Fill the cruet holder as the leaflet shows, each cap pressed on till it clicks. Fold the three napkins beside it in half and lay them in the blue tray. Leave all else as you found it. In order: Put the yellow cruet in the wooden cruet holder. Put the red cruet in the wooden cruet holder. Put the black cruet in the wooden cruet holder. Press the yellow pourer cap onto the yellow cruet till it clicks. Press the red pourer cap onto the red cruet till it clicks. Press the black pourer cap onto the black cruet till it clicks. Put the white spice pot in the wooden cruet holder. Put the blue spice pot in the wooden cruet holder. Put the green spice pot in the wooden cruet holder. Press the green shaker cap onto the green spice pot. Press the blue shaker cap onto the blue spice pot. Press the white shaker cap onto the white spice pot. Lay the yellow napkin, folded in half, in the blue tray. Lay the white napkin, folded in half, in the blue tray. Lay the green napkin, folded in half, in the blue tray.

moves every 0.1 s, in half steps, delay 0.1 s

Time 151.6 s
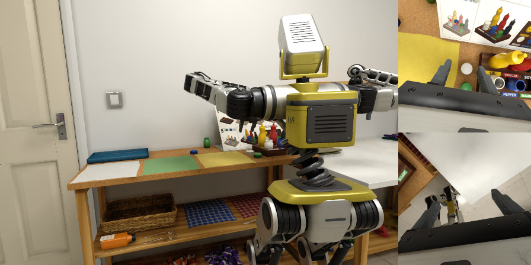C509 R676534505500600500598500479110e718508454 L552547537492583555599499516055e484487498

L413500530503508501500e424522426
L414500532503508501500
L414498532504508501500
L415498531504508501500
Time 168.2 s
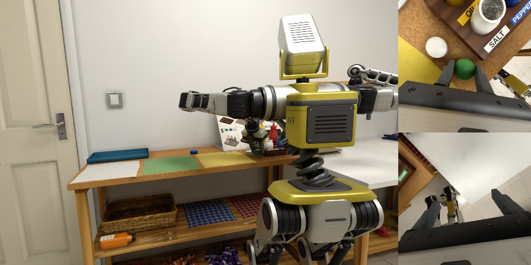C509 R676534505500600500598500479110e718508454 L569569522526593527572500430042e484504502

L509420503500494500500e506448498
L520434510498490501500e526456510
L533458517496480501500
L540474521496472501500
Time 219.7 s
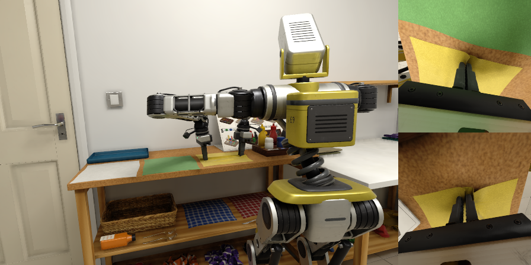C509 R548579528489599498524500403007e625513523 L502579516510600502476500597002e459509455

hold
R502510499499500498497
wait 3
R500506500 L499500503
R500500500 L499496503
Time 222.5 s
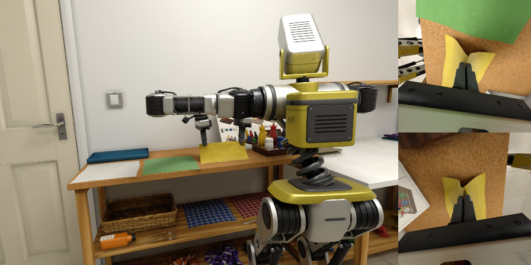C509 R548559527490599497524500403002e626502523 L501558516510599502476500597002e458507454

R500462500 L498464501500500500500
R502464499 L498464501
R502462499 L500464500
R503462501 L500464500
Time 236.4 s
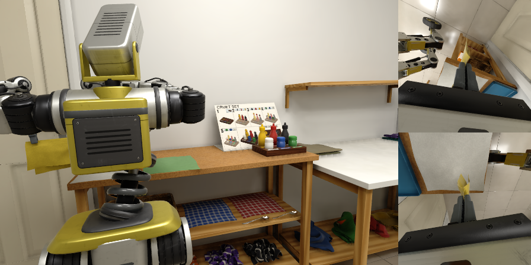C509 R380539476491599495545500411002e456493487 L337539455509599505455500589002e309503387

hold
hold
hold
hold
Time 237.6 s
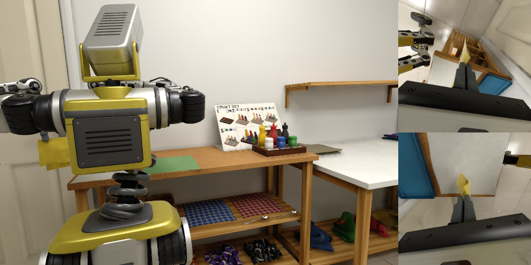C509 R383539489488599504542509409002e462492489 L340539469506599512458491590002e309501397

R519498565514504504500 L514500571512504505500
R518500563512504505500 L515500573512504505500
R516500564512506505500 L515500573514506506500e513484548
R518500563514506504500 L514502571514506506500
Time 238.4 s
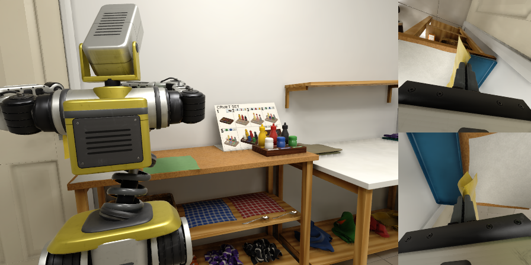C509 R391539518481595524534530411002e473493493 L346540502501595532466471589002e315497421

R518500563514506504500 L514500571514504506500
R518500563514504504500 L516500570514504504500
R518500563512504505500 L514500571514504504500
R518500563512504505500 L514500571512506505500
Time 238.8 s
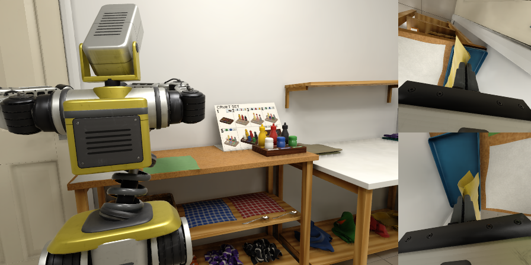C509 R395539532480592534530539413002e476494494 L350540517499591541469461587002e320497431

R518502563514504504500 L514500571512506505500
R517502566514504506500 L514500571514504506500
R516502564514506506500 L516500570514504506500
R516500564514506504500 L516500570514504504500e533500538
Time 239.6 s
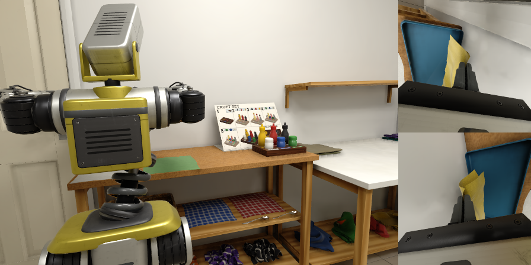C509 R402540559476583551521556420002e478498495 L356540547497583556478444580002e334499448

R505500523 L506498525507502502500
R504500511503502501500 L502498514
hold
hold
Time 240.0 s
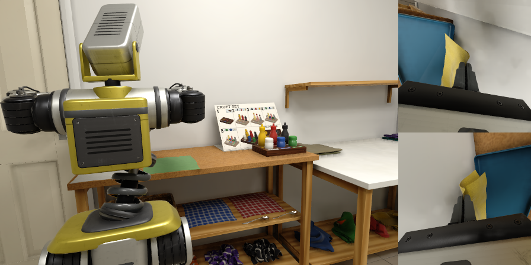C509 R403540563476581554520558421002e478498495 L356540551496580559480441578002e336499450

hold
hold
hold
hold
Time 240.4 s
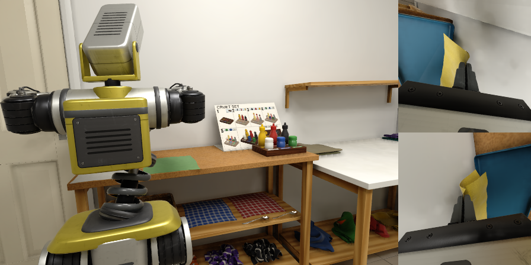C509 R403540563476581554520559421002e478498495 L356540551496580559479441578002e336499450

hold
hold
hold
hold
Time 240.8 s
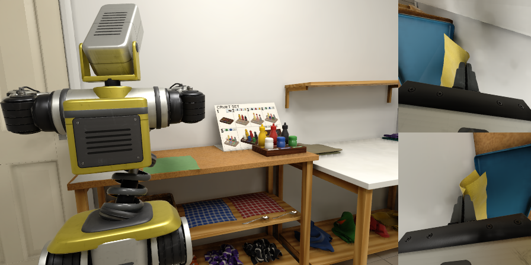C509 R403540563476581554520559421002e478498495 L356540551496580559479441578002e336499450

hold
hold
R501500502
R499504504 L499504503
R499508509502498499500 L500510506501500502500
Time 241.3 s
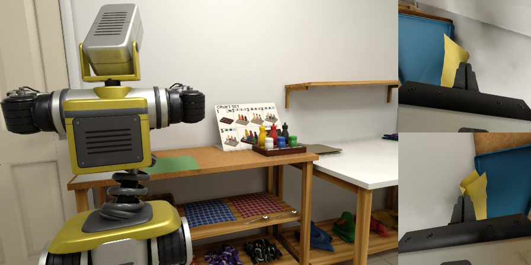C509 R403540563476581554520559421002e477498495 L356540551496580559479441578002e336499450

R499514515 L500516513501498502500
R497520518503498501500 L499520515503498501500
R497524518 L497522516
R499522515 L497522511
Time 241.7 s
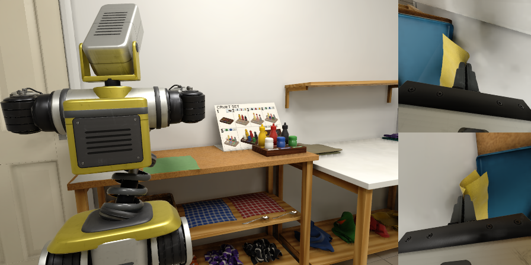C509 R402543565475580555521559422002e476500495 L356543554495580560479441578002e337501452

R501522504 L501522502500498500500
R503522491 L503522491
R505520484 L505520484
R507518481497498499500 L504518480497500499500
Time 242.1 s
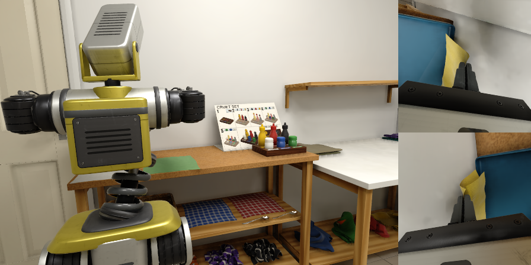C509 R403548566475580555521560422002e476503495 L356547554495580560479440577002e338503452

R506518479 L504518480
R505516477497500499500 L506516479497500499500
R506516479497502499500 L505516477
R504516480 L505518477498500501500
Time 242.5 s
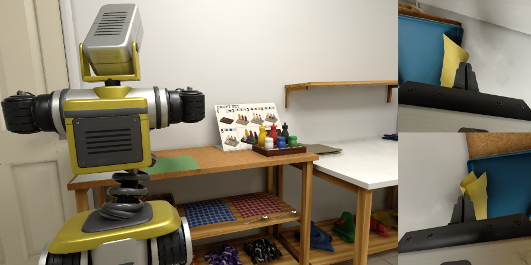C509 R404552561475581553522558422002e480504496 L358551549495581559478442578002e334504449

R506518479496500501500 L504518480496500499500
R506518479 L504518480
R505516482497500499500 L505514482
R503512484 L503512484498500501500
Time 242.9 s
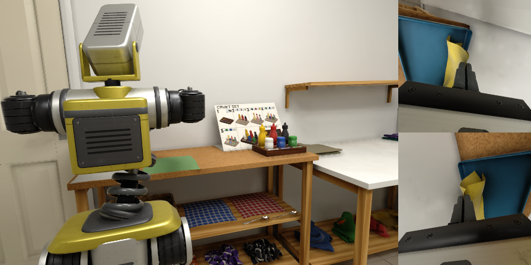C509 R405555558475582552521557421002e483505497 L359555545496582557478443579002e332505448

R503508489 L503510489
R504506494 L502508493
R501504497498500501500
hold
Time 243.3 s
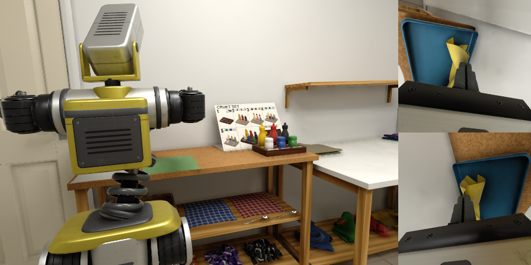C509 R406557555476582551522556420002e484505497 L359557543495582557478444580002e331505447

hold
hold
R501492496 L501492496
R502484493497500499500 L502482493497500499500
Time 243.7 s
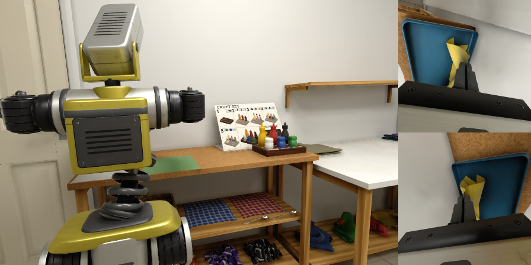C509 R406557555476583551522556420002e484505497 L359557542495582557478444580002e331505446

R503472491495500497500 L503472491495500497500
R504468486495500497500 L502468487493500498500
R503464484495500497500 L501466485494500500500
R503464484494500500500 L503464484494500500500
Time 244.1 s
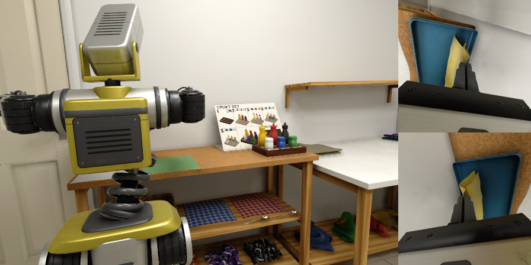C509 R406551552477584548522553418002e485502497 L360551540497584554477447582002e330503446

R505466482494500500500 L505468482493500498500
R506470479493502498500 L506468479493500498500
R507472475493502498500 L507474475493500498500
R507476470491500499500 L507476470491500499500
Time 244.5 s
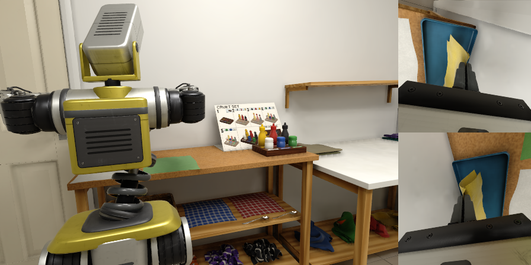C509 R407544548478587544522549416002e486498496 L361544536498587550477451584002e330499445

R509482468491500497500 L509482468491502499500
R510488465491500497500 L508486466491500497500e491484486
R509492463491500497500 L507494464491500497500
R509496463491500497500 L509496463491500497500
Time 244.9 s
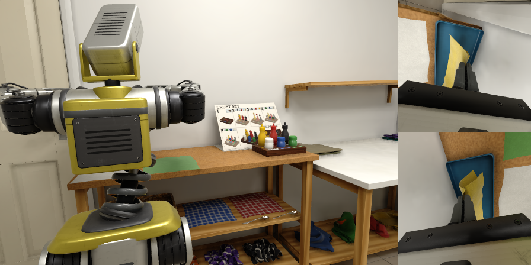C509 R409541541479590538523543413002e488496496 L363541529499590544476457587002e328496442

R509500463491500497500 L509498462491500499500
R509502463491500499500 L509500462491500499500
R509500463491500499500 L509502463491500499500
R510502465491500499500 L508502466491500499500
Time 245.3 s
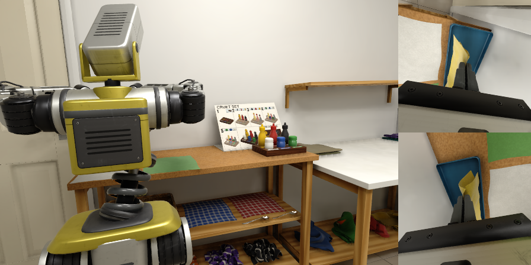C509 R411540532481593532524536410002e491495496 L365540520501593538476464590002e326495439

R507510475493500498500 L505510475491500499500
R503520489495500497500 L503520489493500498500
R498526507 L498526507
R494528521500500500500 L494528521500500500500
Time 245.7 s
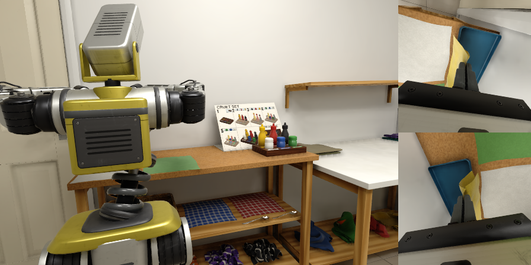C509 R412543529482594528525532408002e492495496 L366543517502594533475468591002e325495438

R494526527 L494528527503500501500
R494526527503500501500 L493526530
R493526530 L492526528503500501500
R493526530 L494526527
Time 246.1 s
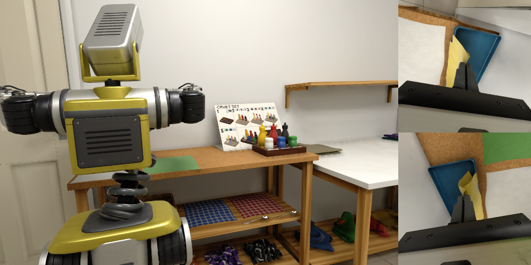C509 R411549534482594529524533409002e490499496 L364549523501594534475467591002e327498441

R492526528503500501500 L492526528504500501500
R494524527504500501500 L493524530
R495522529506500500500 L493522530504500501500
R493524532506500500500 L493524530504500501500
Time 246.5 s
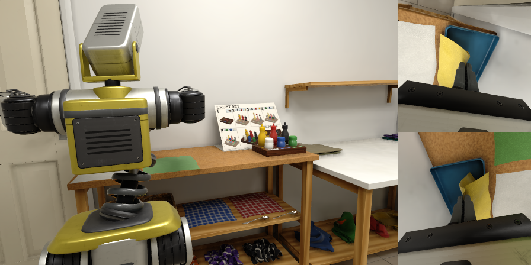C509 R409555541481593532524536410002e486503497 L363555529501593537475465590002e329502445

R493524530505500503500 L493524530507500502500
R493522530505500503500 L493524530
R493524530505500503500 L493522530505500503500
R493524530504500501500 L492522528505500503500
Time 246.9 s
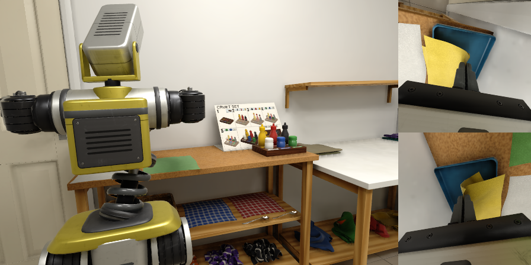C509 R408559547480592534524539411002e484505497 L361559535500592540476461589002e331504447

R494520527504500501500 L491520526504500501500
R494516521504500501500 L495516523504500501500
R497510516504500501500 L497512516
R497508511 L497508509503500501500
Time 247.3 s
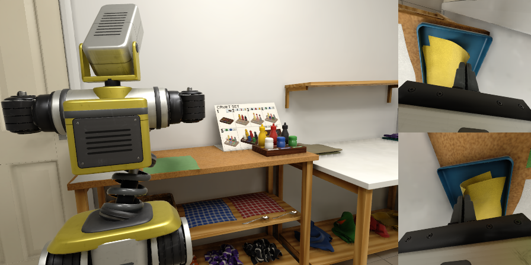C509 R406564553480590538524542412002e480508496 L360564541499590543476458588002e334508450

hold
hold
L500500500
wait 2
R499504504 L499504504
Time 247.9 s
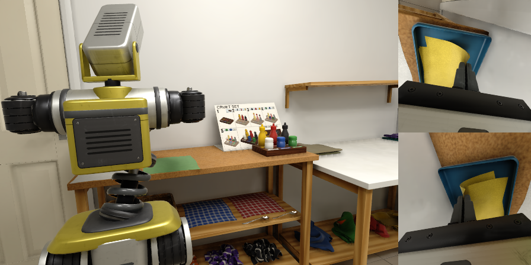C509 R406564553479590538524542412002e479509496 L360564541499590543476458587002e335508450

R499508509503502501500 L499508509502500499500
R497512516 L497512516
R495516518503500501500 L493516519503500501500
R496518520504500501500 L494518521503500501500
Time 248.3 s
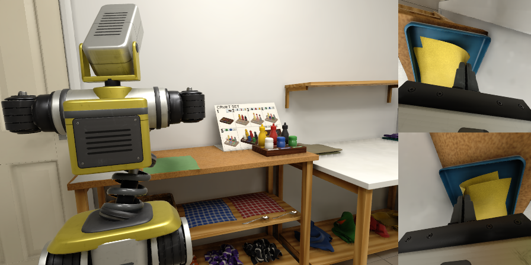C509 R405567556479590539523543413002e477511496 L359566544499590545476457587002e337510452

R496518520 L496518520504500501500
R494516521 L494516521504500501500
R494516521503500501500 L494518521
R494518521 L496518520503500501500
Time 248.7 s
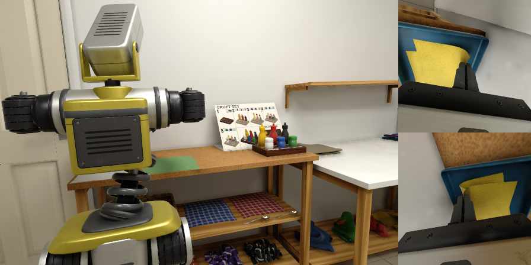C509 R404570560479589541523545414002e473513495 L358570549499589546477455586002e340512454

R496518520503500501500 L496516520
R495516518502500499500 L495516516
R497512516502500499500 L496514514502500499500
R497510509 L497510511
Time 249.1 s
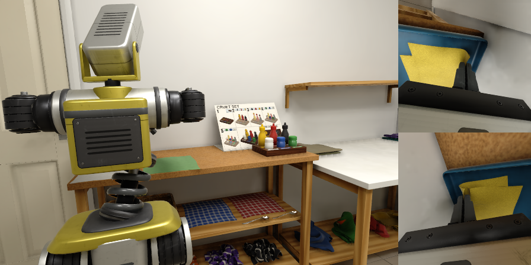C509 R403573564479588542523546414002e469515494 L357574552498588547477454586002e343514456

R498506507503500501500 L498506507
R499504504
hold
L500500500
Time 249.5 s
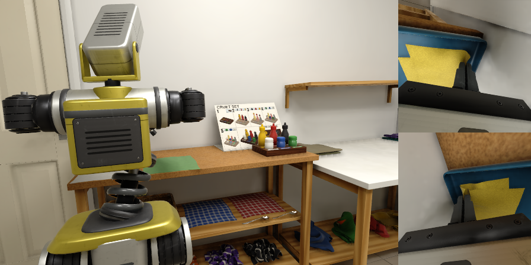C509 R403575565478588543522547415002e467517493 L357575553499588548477453585002e344515457

hold
R500500500500500500516 L500500500500500500516
hold
hold
hold
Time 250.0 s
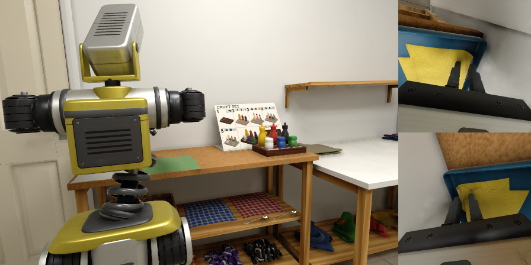C509 R403575565478588543523547415018e467517493 L357575553499588548477453585018e344515457

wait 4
R501488497497500499500 L499488498
R502474493 L501476496498500501500
R503460489496500499500 L503460491496500499500
R505454484493500498500 L505452484491502499500
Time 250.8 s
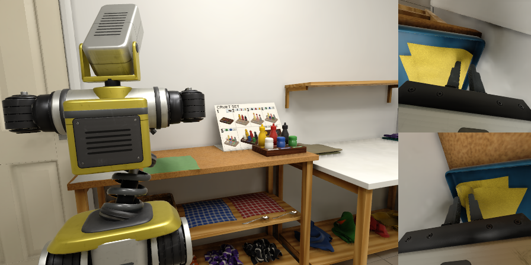C509 R403572565479588542523546414018e468515493 L357572553498588548477453585018e344514456

R507450475489500497500 L505450475489500497500
R509454468484500497500 L507454468486500496500
R508456466482500495500 L508456466484500495500
R508456466484500495500 L509456468482500495500
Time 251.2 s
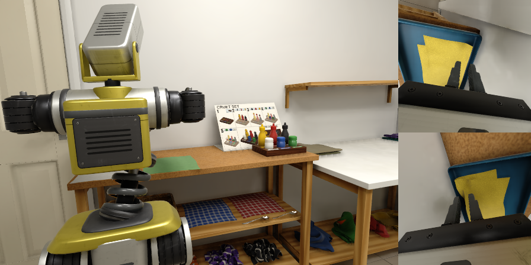C509 R405561559481592533524537410018e471508494 L358561547501592539476462589018e341507455

R507462468486500496500 L507460470484500497500
R507468475489500497500 L507468475489500497500
R505476482491500497500 L505476482491500499500
R503484489493500498500 L503484489493500498500
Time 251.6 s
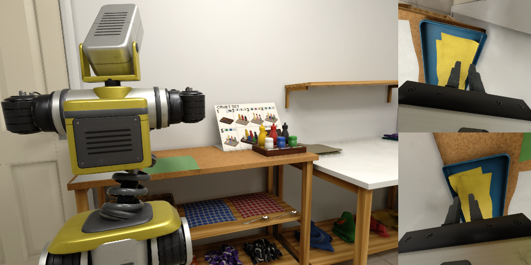C509 R406553553483595525524528407018e472504494 L359553541503595530475472593018e341503455

R500492494 L503492495
hold
R500500500
hold
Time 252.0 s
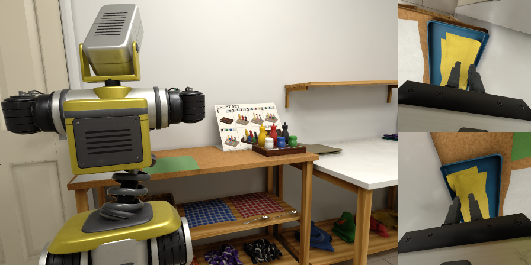C509 R406551552484596522525526407018e472503494 L360552540504596528475474593018e341502455

R501502497500500500528 L501502497500500500528
R503502484497500499500 L503504484497500499500
R507504468496500499500 L504504467496500499500e479490486
R509508449493502498500 L506506448491502499500
R513510435489502497500 L510510434489502497500
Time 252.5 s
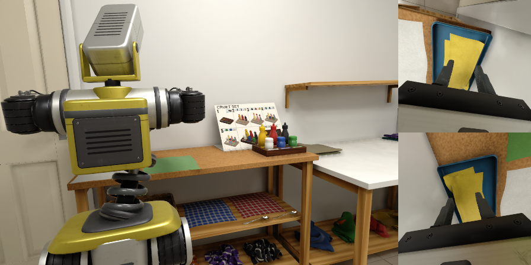C509 R407552547484597520524524406046e477503496 L361552535504597525475476594046e337501451

R512510427489500497500 L510512427489500497500
R512512425489500497500e537492503 L510510427489500497500
R512512425489500497500e532494502 L512510427489502497500
R512510427489502497500 L512512425489502497500
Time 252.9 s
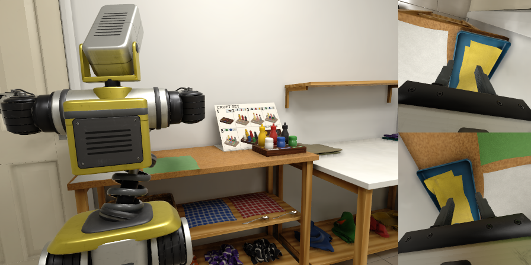C509 R410555531486598513524516404046e485502496 L363555520506598518476484596046e328501444

R512512427487502498500 L510512425489500497500
R512512427487500498500 L510512427489500497500
R512512427487500498500 L510514427486502496500
R512516427489500497500 L512518427486502496500
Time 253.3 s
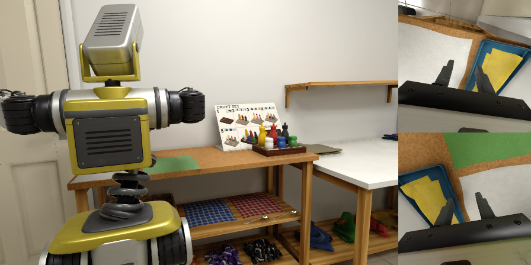C509 R413557516488599504524507403046e490504497 L366557504508599510476492597046e322502437

R512526431489502497500 L512526433489500497500
R512538438491500497500 L510536440491500499500
R511548448 L509548449
R507554458 L507554458
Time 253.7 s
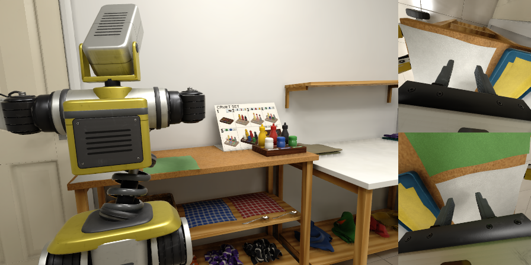C509 R415563502490599498524500403046e493507497 L368564490510599503476500597046e319505431

R507554468 L507552468
R505548477 L505548477e496514493
R503536484 L503536484e496506495
R501524489 L501524489
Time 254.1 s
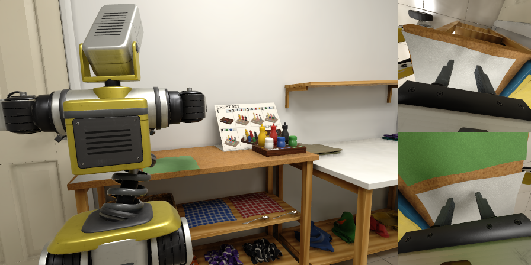C509 R417574495490599498524500403046e494512497 L370574484510599502476500597046e317508429

R501512496
hold
hold
L500500500
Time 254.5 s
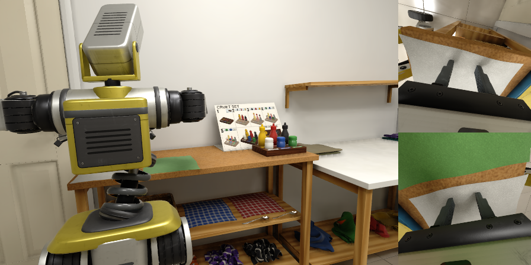C509 R417576494490599498524500403046e494513497 L370576483510599502476500597046e317509428

R500500500
R499504498 L502504499
R501506496 L502506499
R501508496 L501508497
R499508498 L501506497
R500508500 L500506500
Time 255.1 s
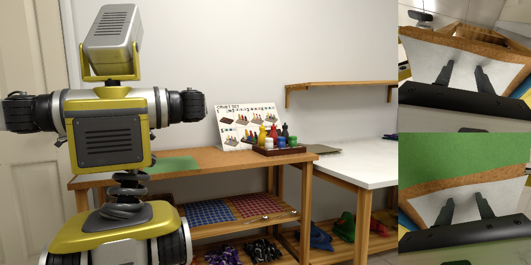C509 R417578494490599497524500403046e494514497 L370578482510599502476500597046e317510428

R498506501 L501506502
R498506501 L501508502
R500508500 L502508499
R500508500
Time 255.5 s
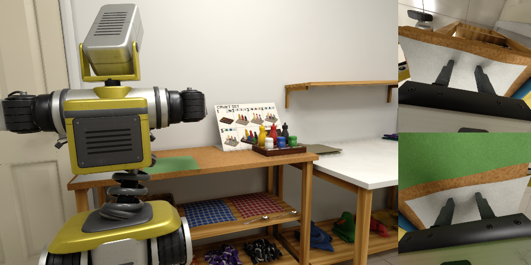C509 R417579494490599498524500403046e494514497 L370579483510599502476500597046e317510429

hold
L500506500
hold
hold
R500506500
hold
L500504500
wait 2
R500506500500500500497 L500504500500500500497
L500506500
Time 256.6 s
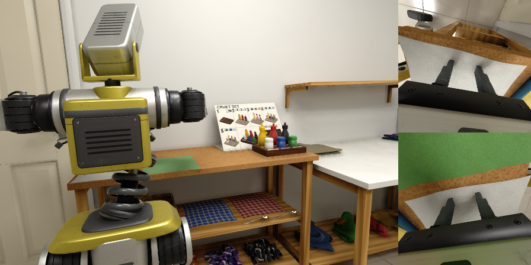C509 R417579494490599498524500403046e494514497 L370579483510599503476500597046e317510429

R500506500500500500497 L500506500500500500497
R500506500500500500497
L500506500499500498497
R500506500500500500497
